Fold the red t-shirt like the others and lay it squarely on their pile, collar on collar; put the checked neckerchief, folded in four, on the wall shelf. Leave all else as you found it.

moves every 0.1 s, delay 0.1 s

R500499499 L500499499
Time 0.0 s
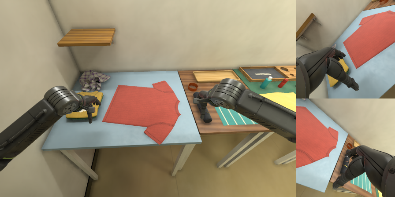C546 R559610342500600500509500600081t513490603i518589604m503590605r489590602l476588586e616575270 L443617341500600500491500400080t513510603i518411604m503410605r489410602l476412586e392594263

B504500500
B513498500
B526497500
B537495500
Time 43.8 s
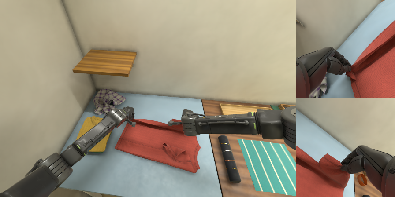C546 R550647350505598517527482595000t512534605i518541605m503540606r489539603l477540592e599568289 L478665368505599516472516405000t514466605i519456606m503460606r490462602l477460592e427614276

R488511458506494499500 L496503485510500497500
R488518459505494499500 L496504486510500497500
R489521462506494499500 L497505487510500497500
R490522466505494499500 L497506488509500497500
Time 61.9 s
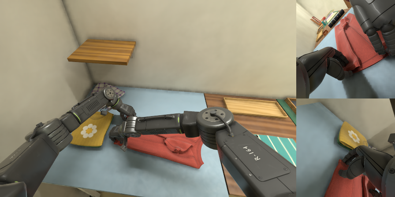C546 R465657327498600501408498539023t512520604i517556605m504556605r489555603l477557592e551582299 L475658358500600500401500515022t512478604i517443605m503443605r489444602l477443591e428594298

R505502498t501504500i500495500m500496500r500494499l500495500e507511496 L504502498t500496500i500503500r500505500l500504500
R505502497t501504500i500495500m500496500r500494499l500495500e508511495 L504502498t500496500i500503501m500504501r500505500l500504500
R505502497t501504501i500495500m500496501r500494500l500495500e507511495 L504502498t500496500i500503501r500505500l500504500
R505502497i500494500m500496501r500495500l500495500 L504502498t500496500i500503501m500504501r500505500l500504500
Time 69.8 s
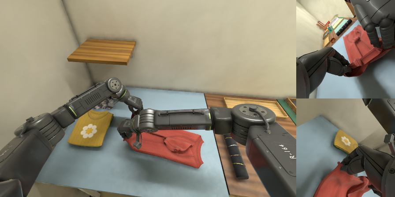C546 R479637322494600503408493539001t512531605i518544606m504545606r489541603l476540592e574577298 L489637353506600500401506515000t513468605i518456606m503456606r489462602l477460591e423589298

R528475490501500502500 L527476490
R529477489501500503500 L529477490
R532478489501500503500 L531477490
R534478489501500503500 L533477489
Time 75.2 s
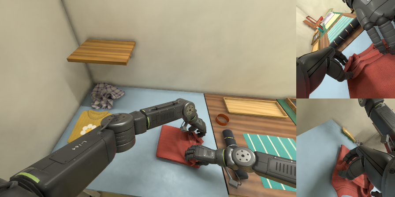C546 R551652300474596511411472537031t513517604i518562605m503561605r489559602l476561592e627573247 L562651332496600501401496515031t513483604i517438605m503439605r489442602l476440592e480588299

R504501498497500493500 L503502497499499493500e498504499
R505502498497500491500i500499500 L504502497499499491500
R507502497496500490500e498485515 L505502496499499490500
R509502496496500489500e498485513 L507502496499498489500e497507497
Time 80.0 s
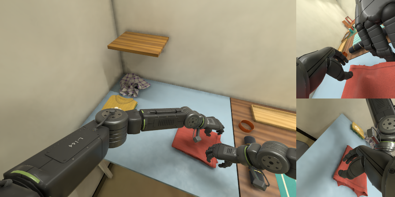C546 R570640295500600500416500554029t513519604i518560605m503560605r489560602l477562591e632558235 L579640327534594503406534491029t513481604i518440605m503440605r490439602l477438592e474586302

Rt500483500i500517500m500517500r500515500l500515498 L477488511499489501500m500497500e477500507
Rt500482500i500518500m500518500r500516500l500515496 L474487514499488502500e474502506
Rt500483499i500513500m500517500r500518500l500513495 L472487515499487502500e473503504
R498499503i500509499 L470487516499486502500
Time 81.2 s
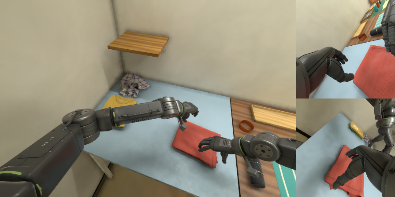C546 R569639303499600500415500553081t513489603i518587605m503589605r489590602l477588586e631559243 L551629343523596514419526447039t512487604i518434605m503434605r490434602l477432592e450590304

R495499523501499499500 L458497523499480502500e479501498
R495499523 L458498523499480502500
R496500522 L458499524499480501500
R496501521500499500500 L459499524498480501500
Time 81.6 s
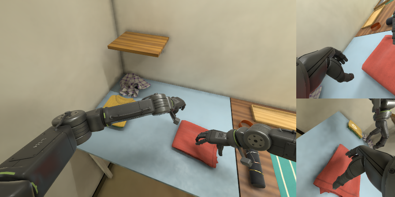C546 R568639309500600500415500553081t513489603i518587605m503589605r489590602l477588586e629560249 L540628350518597516430524433039t512487604i518434605m503434605r490434602l477432592e443590303

R496504520500499500500 L459500523498480501500
R496506520500498500500 L460500522498480502500
R496509519 L460501522499480502500
R496510517 L462501521499481501500
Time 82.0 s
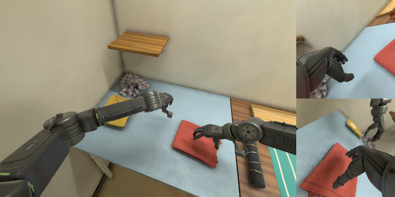C546 R567641317500600500414500551081t513489603i518587605m503589605r489590602l477588586e627561255 L525628359512598517448521417039t512487604i518434605m503434605r490434602l477432592e437591302

R496512516501499500500 L463501521499482501500e491498499
R496512514 L465502520499483501500e492497500
R496512513e490506518 L466502518499484501500
R497511510500499500500 L469503517499485501500
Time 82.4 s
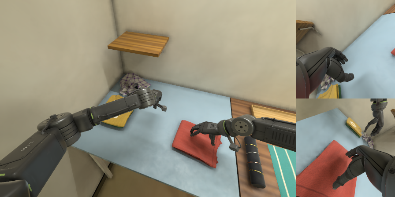C546 R566644323500600500414500550081t513489603i518587605m503589605r489590602l477588586e624564261 L513629366507598518466519408039t512487604i518434605m503434605r490434602l477432592e434591301

R498509509 L471503516499486501500
R498506506 L474503514499487501500
L477502512499489501500
L484501508
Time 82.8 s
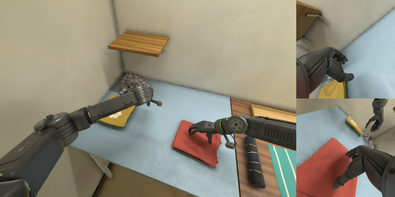C546 R565648326500600500413500549081t513489603i518587605m503589605r489590602l477588586e622565264 L504630371504598517481518403039t512487604i518434605m503434605r490434602l477432592e432591301

L491500504500496500500
hold
hold
hold
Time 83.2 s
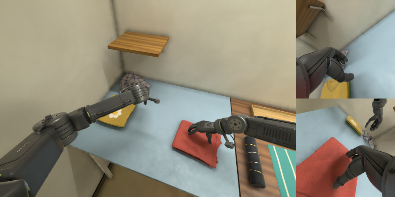C546 R565648327500600500413500549081t513489603i518587605m503589605r489590602l477588586e622565265 L500630373502599517487517402039t512487604i518434605m503434605r490434602l477432592e432591301

hold
hold
hold
L500500499
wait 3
R499502499
R499504499
R499508499
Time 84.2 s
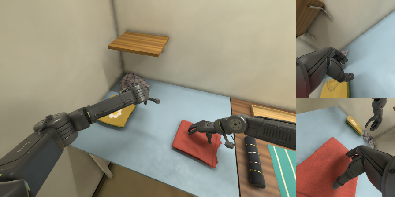C546 R565648327500600500413500549081t513489603i518587605m503589605r489590602l477588586e622565265 L500631374502598517487517402039t512487604i518434605m503434605r490434602l477432592e432591301

R499510499
R500511499
R500512499
R500512499
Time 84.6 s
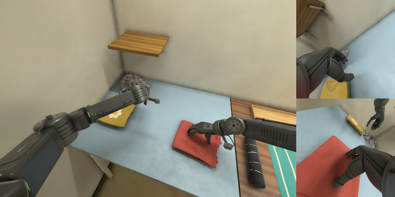C546 R565651327500600500413500549081t513489603i518587605m503589605r489590602l477588586e621567265 L500631374502598517487517402039t512487604i518434605m503434605r490434602l477432592e432591301

R499512498
R499510499
R499508499
R499505499
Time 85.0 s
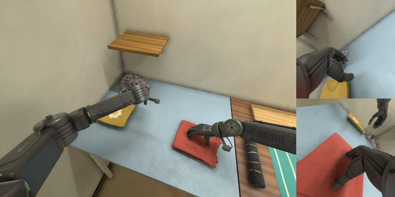C546 R565655327500600500413500549081t513489603i518587605m503590605r489590602l477588586e620569266 L500631374502598517487517402039t512487604i518434605m503434605r490434602l477432592e432591301

hold
R499501499500500499500i500502499
hold
Ri500503499
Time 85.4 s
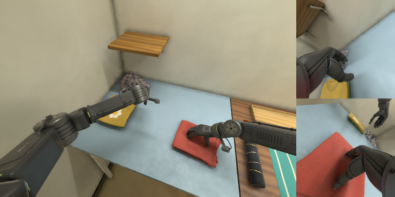C546 R565656327499600500413499549081t513489603i518588605m503590605r489590602l477588586e620570266 L500631374502598517487517402039t512487604i518434605m503434605r490434602l477432592e432591301

R500501499
R500502499500500500500
R500502499501500502500
R499502499502501503500
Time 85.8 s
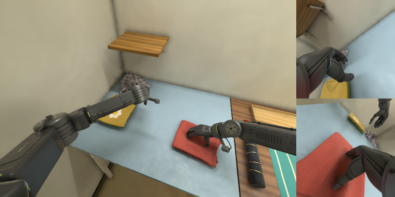C546 R565656327500600500413500549081t513489603i517590604m503590605r489590602l477588586e620570266 L500631374502598517487517402039t512487604i518434605m503434605r490434602l477432592e432591301

R496502500502503502500
R493502501501506501500
R491501503500509500500
R489501503500511499500e494488515
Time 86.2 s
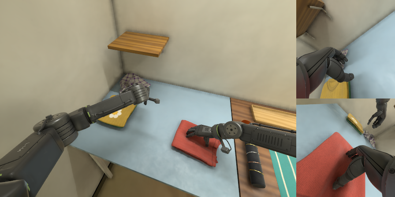C546 R564657327497600502414496552081t512489603i517590604m504590605r489590602l477588586e620571266 L500631374502598517487517402039t512487604i518434605m503434605r490434602l477432592e432591301

R488501503500512499500e493488516
R487501503500512500500t501501501i501500500e493494513
R486501503499512500500e495504506
R486501503499512500500t501502501e496512501
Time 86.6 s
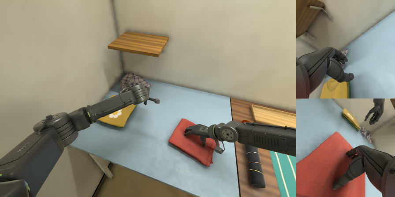C546 R561657328498600503421496562081t512489603i518590604m504590605r489590602l477588586e619568269 L500631374502598517487517402039t512487604i518434605m503434605r490434602l477432592e432591301

R486501503499512500500m499500500
R488501503500511500500
R489501503500510500500
R492501502501508499500
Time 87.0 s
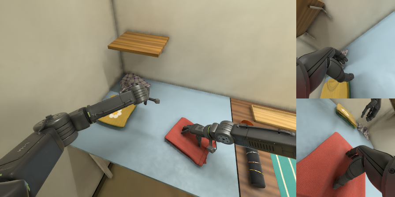C546 R557657330497600502430497571081t512490603i518590604m503590605r489590602l477588586e618572269 L500631374502598517487517402039t512487604i518434605m503434605r490434602l477432592e432591301

Rt501501500
hold
R499501499500501500500
R499501499i500499500
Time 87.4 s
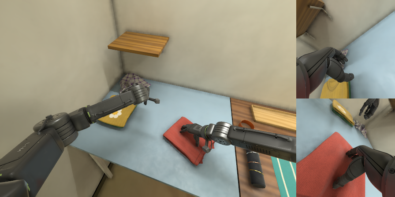C546 R555657330498600503435496576081t513490603i518590604m503590605r489590602l477588586e618575267 L500631374502598517487517402039t512487604i518434605m503434605r490434602l477432592e432591301

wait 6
Rt501502500i500499500
Ri500498500
Rt501502501i500497501
Rt501502501i500496502
Rt501503501i500494502
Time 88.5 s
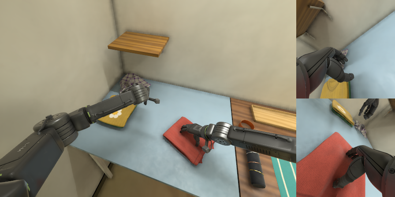C546 R555657330498600503435496576081t513491603i518589604m503590605r489590602l477588586e618575267 L500631374502598517487517402039t512487604i518434605m503434605r490434602l477432592e432591301

Ri500493502
Rt500503500i500493501
Ri500494501
Rt500501499
Rt500501500i500494502
hold
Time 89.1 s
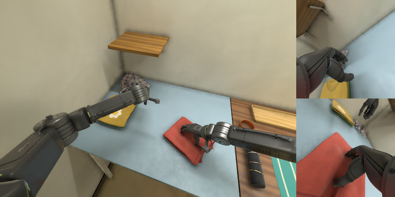C546 R555657330497600503435496576081t513493603i517584605m503589605r489590602l477588586e618575267 L500631374502598517487517402039t512487604i518434605m503434605r490434602l477432592e432591301

Ri500493501
Ri500493501m500501500
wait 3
Ri500494501
hold
Ri500493501
hold
Rm500502500
hold
Ri501494501
hold
R498502499499502499500
R496502500499504499500m500501500
R493502501499506499500
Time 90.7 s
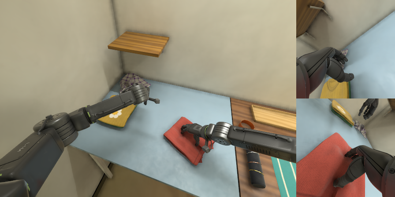C546 R555657330497600503435496576080t513493603i518581606m503590605r489590602l477588586e618576267 L500631374502598517487517402039t512487604i518434605m503434605r490434602l477432592e432591301

R492501501499508500500i500495501
R490502502499510500500
R488502503500511500500i500497501
R487502503500513499500
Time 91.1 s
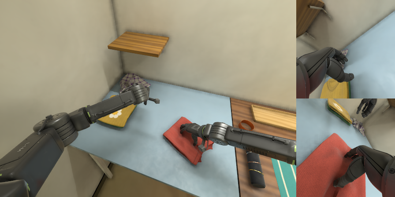C546 R553657331497600503441496581078t513493603i518577607m503590605r489590602l477588586e617579267 L500631374502598517487517402039t512487604i518434605m503434605r490434602l477432592e432591301

R487502504500514499500i500499501
R486502504500515499500
R485502504500515499500i500501500
R485502504500515500500i500502499m500500499
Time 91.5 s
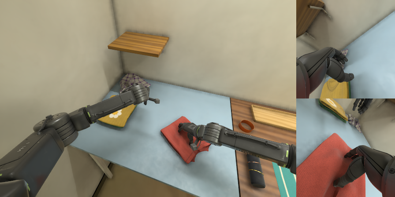C546 R549657333498600504454496588078t513493603i517577607m503590605r489590602l477588586e614584267 L500631374502598517487517402039t512487604i518434605m503434605r490434602l477432592e432591301

R484502505499515500500i501504499
R484502505499516500500i501505499
R484502505499516499500i501505499
R484502504500516499500m500499501e482514511
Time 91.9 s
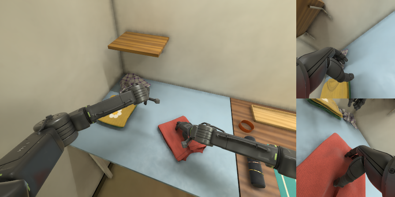C546 R545657334498600504469496595079t513493603i517580607m503591605r489590602l477588586e610589268 L500631374502598517487517402039t512487604i518434605m503434605r490434602l477432592e432591301

R484502504500516499500i500503499
R485501504500515500500
R485501504500515500500
R485501504500514500500m500498501
